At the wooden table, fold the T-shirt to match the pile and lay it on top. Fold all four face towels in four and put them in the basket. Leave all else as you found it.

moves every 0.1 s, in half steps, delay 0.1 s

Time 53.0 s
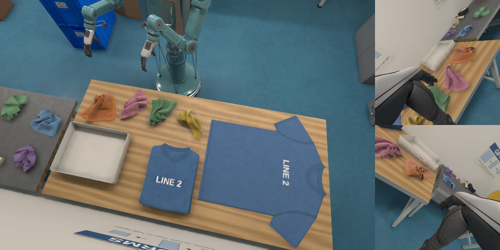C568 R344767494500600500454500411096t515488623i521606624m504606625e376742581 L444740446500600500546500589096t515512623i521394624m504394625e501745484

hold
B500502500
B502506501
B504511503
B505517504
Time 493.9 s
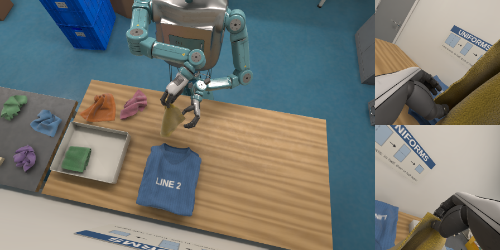C568 R481698355466587465438451438000t515543622i521556625m502558626e447672418 L495748354422520440439500579034t515478624i521428625m504428625e581752430

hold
Li500501500
Lt500498500
Lt501488498i500507499m500503500
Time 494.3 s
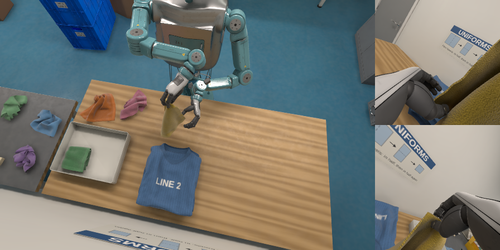C568 R481698355466587465438451438000t515543622i521556625m502558626e447672418 L495748354422520440439500579034t515478624i521429625m504428625e581752430

Lt500498500i500502500
Lt501490498i500507499m500504499
Lt499504501i500498500m500500501
Li500499501m500500501
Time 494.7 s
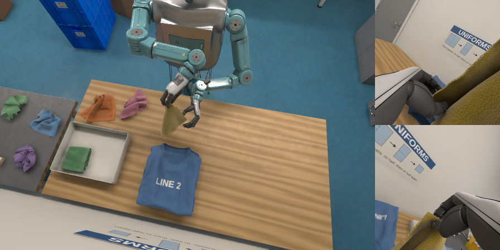C568 R481698355466587465438451438000t515543622i521556625m502558626e447672418 L495748354422520440439500579022t516470623i521434625m504432624e581752430

Lt499503501i500499501m500499501
Lt500492498i500506499m500503499
Lt500498500i500502500m500503500
Lt501492499i500506499m500504499
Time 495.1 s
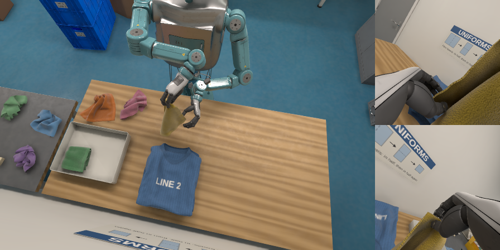C568 R481698355466587465438451438000t515543622i521556625m502558626e447672418 L495748354422520440439500579021t515470623i521436625m504432625e581752430

Lt500504501i500498500m500500501
Lt500501501i500501500m500501500
Lt501488496i500508497m500505498
Lt500499501i500501501m500503500
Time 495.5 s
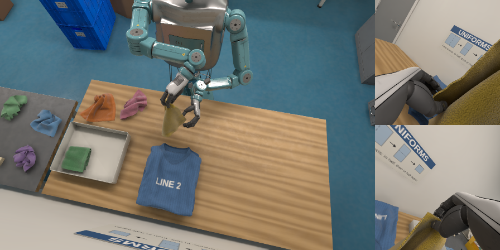C568 R481698355466587465438451438000t515543622i521556625m502558626e447672418 L495748354422520440439500579020t515470624i521436625m504434625e581752430

Lt501490498i500505499m500504499
Lt499507502i500495502m500498501
Lt500502500i500499500m500499500
Lt500494498i500505499m500503499
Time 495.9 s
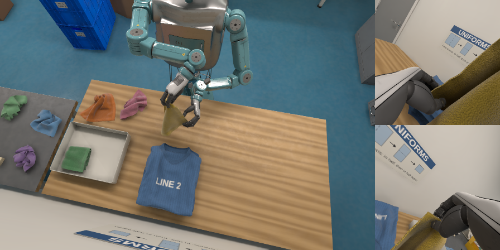C568 R481698355466587465438451438000t515543622i521556625m502558626e447672418 L495748354422520440439500579011t516465623i521439625m504437625e581752430

Lt500500501i500502501m500503501
Lt500494499i500503499m500502500
Lt501486495i499509496m500504498
Lt502480492i499513495m501507497
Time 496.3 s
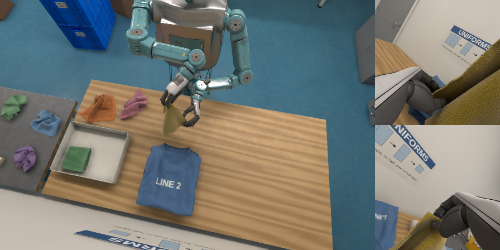C568 R481698355466587465438451438000t515543622i521556625m502558626e447672418 L495748354422520440439500579006t516462623i521442625m504439625e581752430

Lt503474487i499517493m501510496
Lt504469483i499521490m501510496
Lt505467481i499522489m500509496
Li498523489m500509496
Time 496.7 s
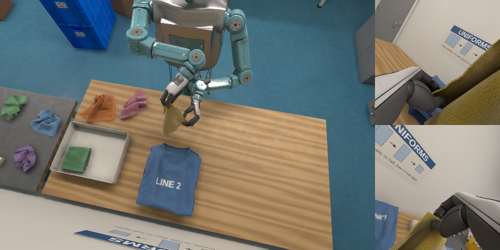C568 R481698355466587465438451438000t515543622i521556625m502558626e447672418 L495748354422520440439500579000t516459622i521444624m505445623e581752430

Lt505467481
Lt505466481i499524488m500509496
Lt504466480i498524488m500509496
Lt504465480m500510496
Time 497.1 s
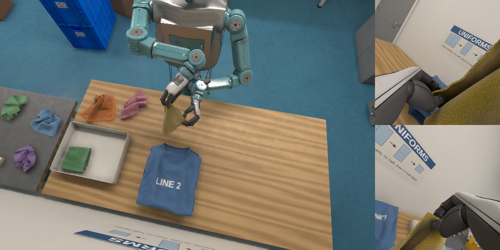C568 R481698355466587465438451438000t515543622i521556625m502558626e447672418 L495748354422520440439500579000t516458622i521444624m504445623e581752430

Li498525487
hold
Li499526487m501510495
Lt504465479
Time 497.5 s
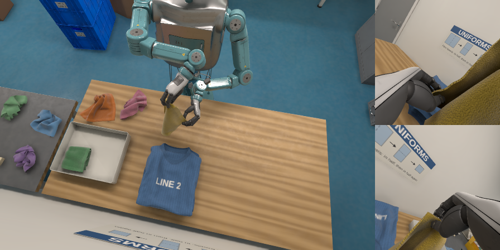C568 R481698355466587465438451438000t515543622i521556625m502558626e447672418 L495748354422520440439500579000t517458623i522444625m503446623e581752430

hold
Lt505464479i498527486
hold
Lm502510495
hold
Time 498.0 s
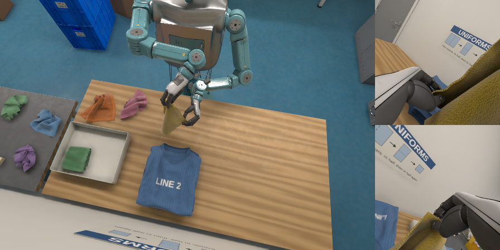C568 R481698355466587465438451438000t515543622i521556625m502558626e447672418 L495747354422520440439500579000t516458623i521444625m503447623e581752430

hold
hold
hold
hold
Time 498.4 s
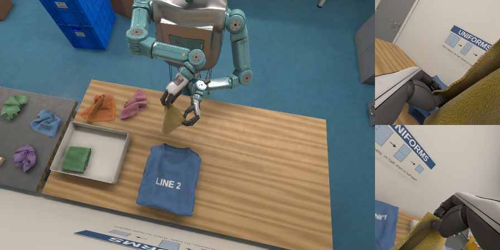C568 R481698355466587465438451438000t515543622i521556625m502558626e447672418 L495748354422520440439500579000t517458623i522444625m504447623e581752430

hold
hold
hold
hold
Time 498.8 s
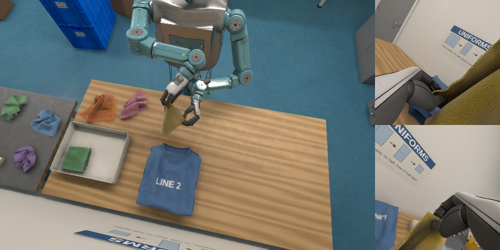C568 R481698355466587465438451438000t515543622i521556625m502557626e447672418 L495748354422520440439500579000t517458623i522444625m504447623e581752430

R496502501500498498500e490488502 L508498498499504494500
R490506502500494498500e478486502 L515496495497506486500
R485508505497490496500e464494501 L525492493498510478500e515486495
R481514506497488496500 L529490494498512472500e548472476
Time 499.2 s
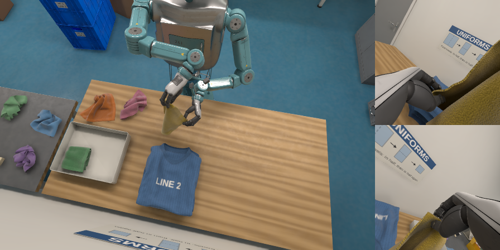C568 R480698355467588464439452437000t515543622i521556625m502557626e445670419 L496747354422523441441503580000t517458623i522444625m504447623e584750429

R478516504497486496500 L531484494496514470500
R481518506497484496500 L531480492496516468500
R481520508499484494500 L527480495496516468500
R479520508499486494500 L526476495496514468500
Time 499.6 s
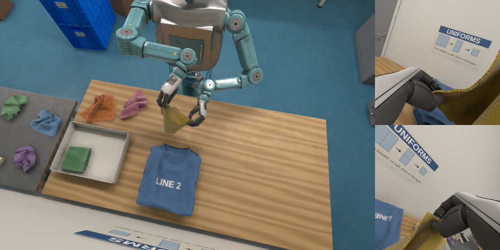C568 R476701356473587459445452432000t515543622i521556625m502557626e434672419 L503745353423538448451517585000t517458623i522444625m504447623e594742424

R479522508497486496500 L522474496496514470500
R479524508497486496500 L518474497498514470500
R479526508499486494500 L514474497498514468500e525446473
R479526508498484492500 L512472498496514468500
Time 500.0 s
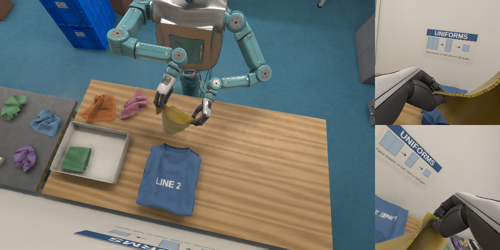C568 R472706358481587455451452427000t516543622i521556625m502557626e424675420 L507740352429554455465529589000t518458623i522444625m504448623e601733420

R477528509497482486500e439514520 L508468500496512468500
R478530511497480482500 L507464503495508466500
R476532511496480480500 L505458503495506466500
R476536513496480478500 L505456503496506468500
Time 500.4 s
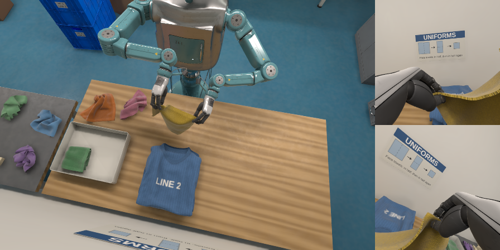C568 R468712359495588452456455422000t516543622i521556625m502557626e411679424 L510734352440568458481538590000t518458623i522444625m504448623e604723414

R476538515496480478500 L503454505496506468500
R480538514496480478500 L501452506495506466500
R486538513496480478500 L499452506495508466500e486454472
R492538512496484478500 L499454506494508469500t503463478e487454474
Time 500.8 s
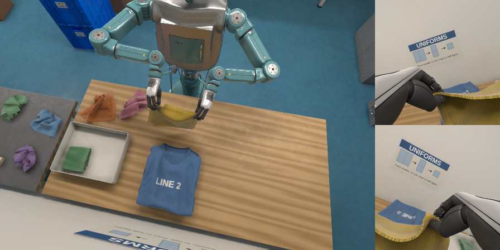C568 R464720362516585450462459418000t516543622i521556625m502557625e397687432 L511725353456579458495544590000t518458623i522444625m504448623e602715409

R499538515497492474500 L493454507493510473500
R503538514498502468500 L488454511491512477500
R509536515497506466500e489544516 L482450512490514480500
R513538514497506466500e494544513 L476450513490514482500
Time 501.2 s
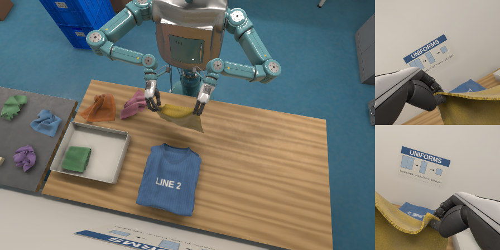C568 R464728365535579449459464416000t516543622i521556625m503557625e390696438 L510715355470585457511548587000t519458623i522444625m504448623e599706404

R515536515495506466500e500546512 L472452512490514482500
R515534513495508466500 L471458510490514480500
R517526513497506466500 L474462511490514482500
R517522513497504466500 L476466511493514485500
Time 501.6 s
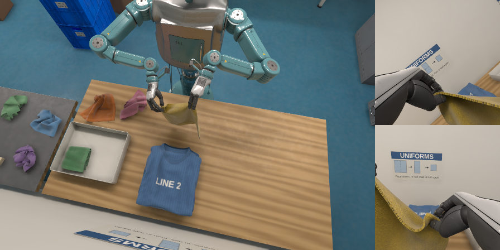C568 R468735368550567445447473419000t516543622i521556625m503557625e390706441 L505705357478585453527552581000t519458623i522444625m504449623e593699399

R516520511495502466500 L477470509493512487500
R516518511495500466500 L477472509494512489500
R518516509495500466500 L477474509496512491500
R520514508495502466500 L479476508496512491500
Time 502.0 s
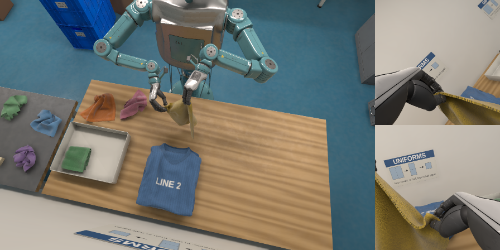C568 R472738370564551443441486421000t516543622i521556625m503557625e390715445 L500699359482585450540552575000t519458623i522444625m504449623e589694397

R520512508496502468500e511552524 L481482508494510491500
R516508507497500474500e514554528 L483486505495508493500
R513506506498500480500e513544524 L487490505497506495500
R509504502497500486500e509530516 L490494502499504496500
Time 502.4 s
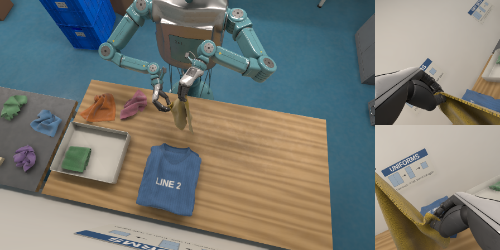C568 R476740372573534441438497421000t516543622i521556625m503557625e392726450 L496695361483584449548552570000t519458623i522444625m504450623e586691396

R504502501498500492500
L498498500500502500500
hold
hold
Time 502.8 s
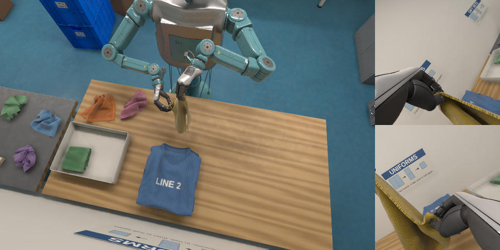C568 R478740372575529441438501421000t516543622i521556625m503557625e393730452 L495694361484584449551552569000t520458623i522444625m504450623e584690395

hold
hold
Rt505533481
Rt503525488i498480491m502490495
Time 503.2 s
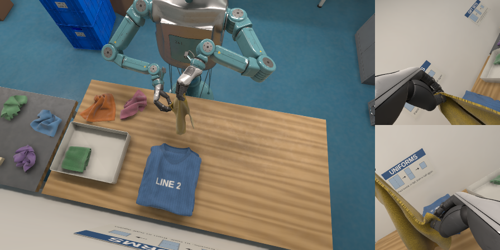C568 R478740372575529441438500421000t516543622i521556625m503557625e393730452 L495694361484584449551552569000t520458623i522444625m504450623e585690395

Rt501507498i499493497m502496498
Rt499494502i499501500m501501500
Rt498492502i498502500m501501500
Rt498492502i499501500m500501500
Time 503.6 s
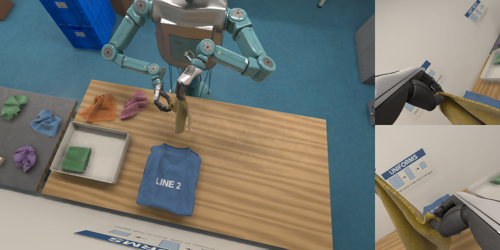C568 R478740372575529441438500421002t516541623i522558626m504558626e393730452 L495694361484584449551552569000t520458623i522444625m504450623e585690395

Rt499493501i499502500m500502500
Rt499494500i500505500m500505500
Rt500497500i500504500
Rm500503500
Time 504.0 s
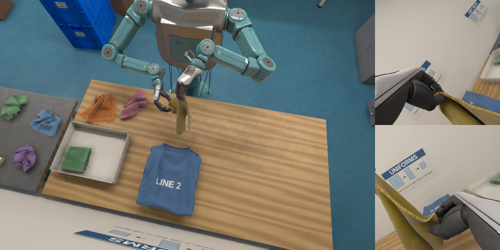C568 R478740372575529441438500421013t515532625i521560625m504560626e393730452 L495694361484584449551552569000t520458623i522444625m504450623e585690395

Rt501499500i500502500m500502500
Rt501496500i500504500m500504500
Ri500504500
Rt500497500
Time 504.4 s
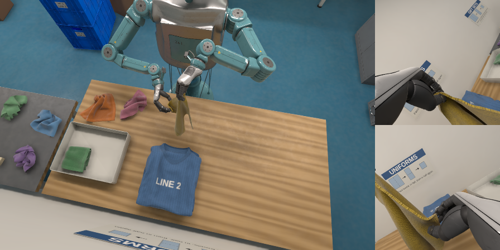C568 R478740372575529441438500421019t515530625i521564625m504564626e393730452 L495694361484584449551552569000t520458623i522444625m504450623e585690395

hold
hold
Rt500498500i500502500m500502500
Rt500496500i500504500m500504500
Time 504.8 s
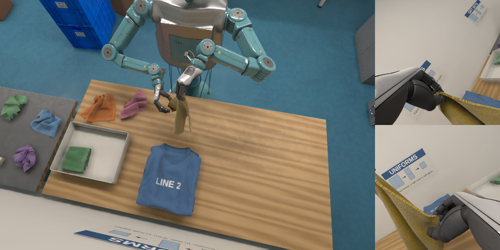C568 R478740372575529441438500421025t515527625i521567625m504567626e393730452 L495694361484584449551552569000t520458623i522444625m504450623e585690395

Rt500496500i500504500
hold
hold
hold
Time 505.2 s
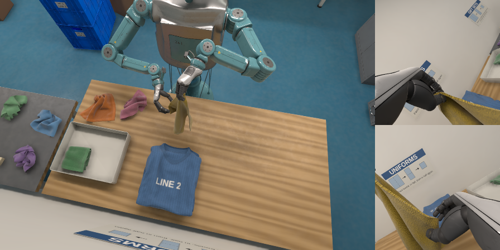C568 R478740372575529441438500421032t515523625i521571625m504571626e393730452 L495694361484584449551552569000t520458623i522444625m504450623e585690395

Rt500498500i500501500m500502500
Rt500495500i500504500m500505500
Ri500504500
hold
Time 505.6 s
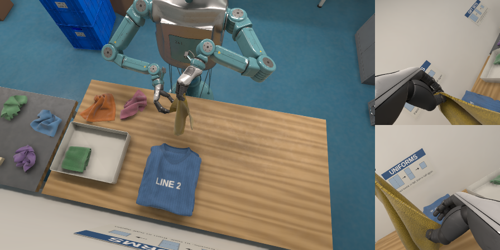C568 R478740372575529441438500421036t515521625i521572626m504573626e393730452 L495694361484584449551552569000t520458623i522444625m504450623e585690395

hold
hold
hold
hold
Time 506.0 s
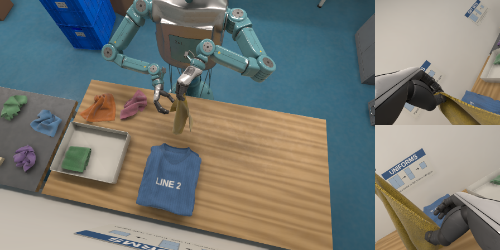C568 R478740372575529441438500421042t515518625i521575626m504576626e393730452 L495694361484584449551552569000t520458623i522444625m504450623e585690395

hold
hold
hold
hold
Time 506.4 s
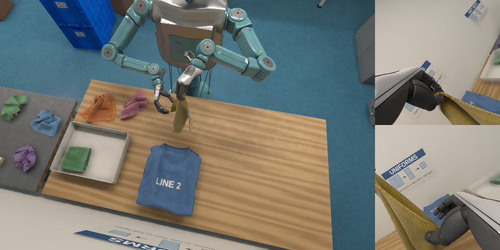C568 R478740372575529441438500421042t515518625i521575626m504576626e393730452 L495694361484584449551552569000t520458623i522444625m504450623e585690395

R495500505
R486502511498500498500e492512524
R477504517495500497500e488522541
R472506522497500496500e485522550
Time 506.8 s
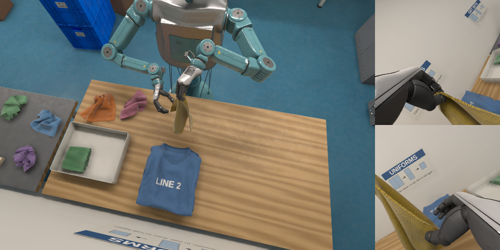C568 R476740373575528441438500421042t515518625i521575626m504576626e392731455 L495694361484584449551552569000t520458623i522444625m504450623e585690395

R468506525497500495500e484518554 L500500500
R468506525495500495500e485516556
R468506525495500495500e487516556
R468506525e489514555
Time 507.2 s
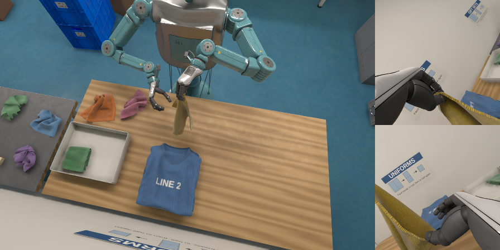C568 R470742378576524440438500421042t515518625i521575626m504576626e389735466 L495694361484584449551552569000t520458623i522444625m504450622e585690395

R472504522497500496500e492512551
R475504519495500497500e495510546
R480504514e497508537
R488502511498500498500e501506526
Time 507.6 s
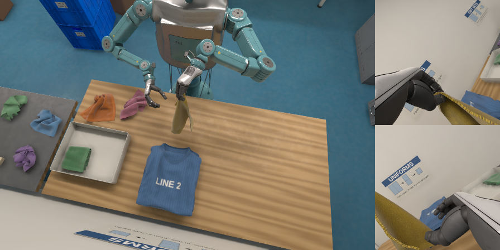C568 R464742383577521440438500421042t515518625i521575626m504576626e387737476 L495694361484584449551552569000t520458623i522444625m504450622e585690395

R495502505500500498500e500504512
hold
hold
hold
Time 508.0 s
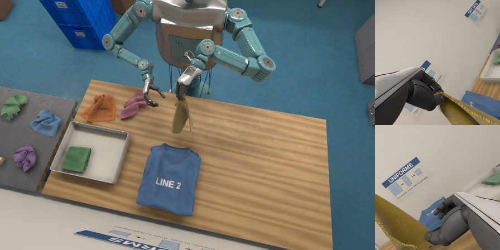C568 R462743384577520439438500421042t515518625i521575626m504576626e387738480 L495694361484584449551552569000t520458623i522444625m504450622e585690395

hold
hold
hold
hold
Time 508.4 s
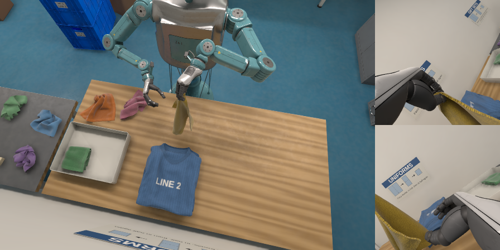C568 R462743384577520439438500421042t515518625i521575626m504576626e387738480 L495694361484584449551552569000t520458623i522444625m504450622e585690395

hold
hold
hold
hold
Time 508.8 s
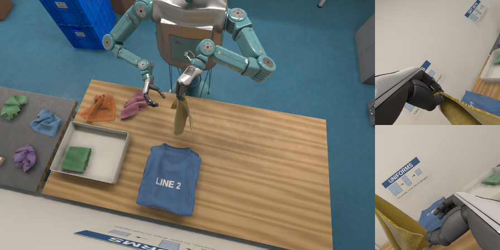C568 R462743384577520439438500421042t515518625i521575626m504576626e387738480 L495694361484584449551552569000t520458623i522444625m504450622e585690395

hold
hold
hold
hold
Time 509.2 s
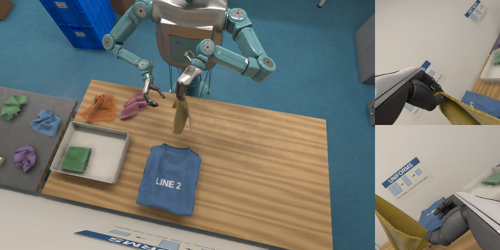C568 R462743384577520439438500421042t515518625i521575626m504576626e387738480 L495694361484584449551552569000t520458623i522444625m504450622e585690395

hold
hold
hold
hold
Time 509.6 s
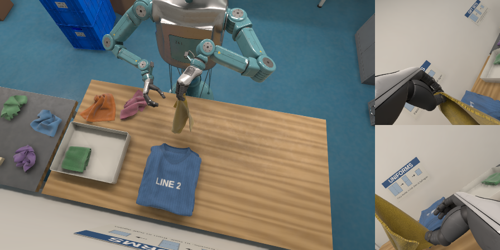C568 R462743384577520439438500421042t515518625i521575626m504576626e387738480 L495694361484584449551552569000t520458623i522444625m504450622e585690395

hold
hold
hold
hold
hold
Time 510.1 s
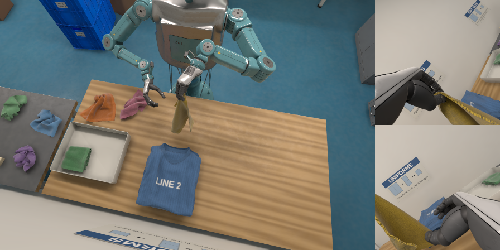C568 R462743384577520439438500421042t515518625i521575626m504576626e387738480 L495694361484584449551552569000t520458623i522444625m504450622e585690395

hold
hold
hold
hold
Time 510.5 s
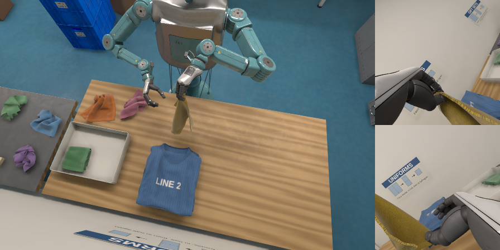C568 R462743384577520439438500421042t515518625i521575626m504576626e387738480 L495694361484584449551552569000t520458623i522444625m504450622e585690395

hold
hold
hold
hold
